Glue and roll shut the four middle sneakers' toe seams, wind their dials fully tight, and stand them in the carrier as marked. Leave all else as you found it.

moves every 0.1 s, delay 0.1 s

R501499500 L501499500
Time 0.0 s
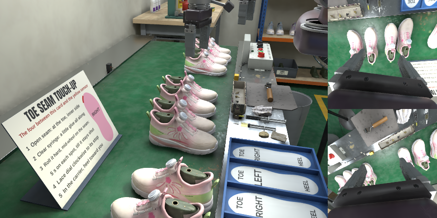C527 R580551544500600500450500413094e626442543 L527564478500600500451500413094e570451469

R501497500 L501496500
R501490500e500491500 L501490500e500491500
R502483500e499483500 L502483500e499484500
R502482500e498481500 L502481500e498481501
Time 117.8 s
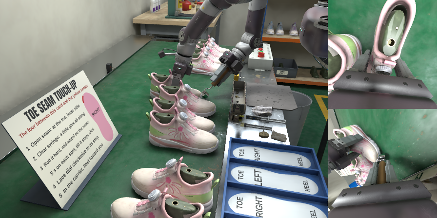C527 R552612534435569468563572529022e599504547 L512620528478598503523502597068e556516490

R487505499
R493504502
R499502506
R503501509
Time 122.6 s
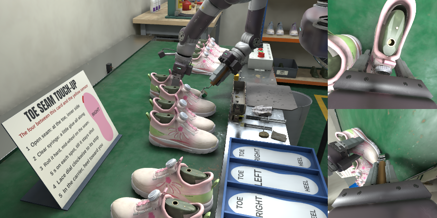C527 R551612535434569470563572528022e599504547 L512620529478598503523503597068e557516490

hold
hold
hold
hold
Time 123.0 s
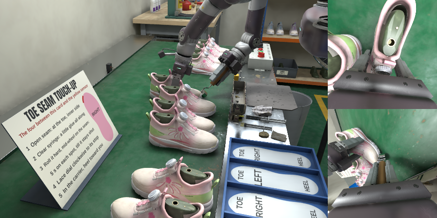C527 R551612535434569470563572528022e599504547 L512620529478598503523503597068e557516490

hold
hold
hold
hold
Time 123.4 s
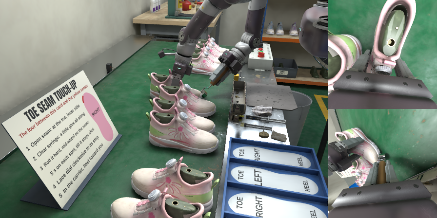C527 R551612535434569470563572528022e599504547 L512620529478598503523503597068e557516490

hold
hold
hold
hold
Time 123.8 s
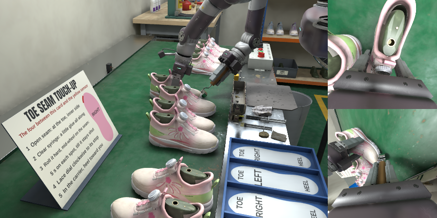C527 R551612535434569470563572528022e599504547 L512620529478598503523503597068e557516490

hold
hold
hold
hold
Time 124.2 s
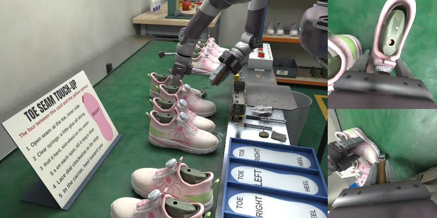C527 R551612535434569470563572528022e599504547 L512620529478598503523503597068e557516490

hold
hold
hold
hold
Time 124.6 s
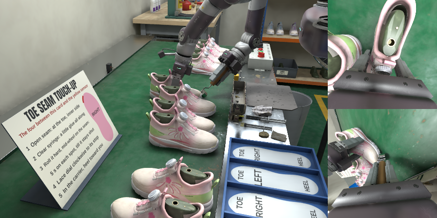C527 R551612535434569470563572528022e599504547 L512620529478598503523503597068e557516490

hold
R486505493
hold
hold
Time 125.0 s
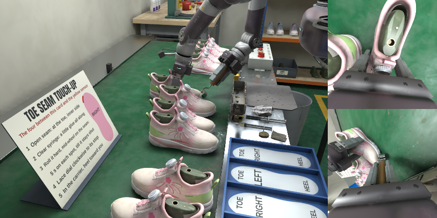C527 R551612535434569470563572528022e599504547 L512620529478598503523503597068e557516490

hold
hold
hold
hold
